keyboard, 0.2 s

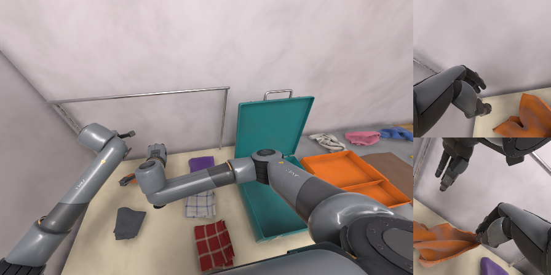R -212 494 360, -9 93 36, -19 -37 91, 0, tips 17 37 124, 24 51 125, 6 51 126, -13 48 121. L -389 476 406, -6 99 9, 58 11 -81, 36, tips 17 -20 124, 26 -73 125, 6 -73 125, -15 -74 121. Base. Head -10 45. Camera 682, 0 71 71, 100 0 0

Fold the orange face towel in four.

R> d13 r17 k1 e1 l1 L> x1
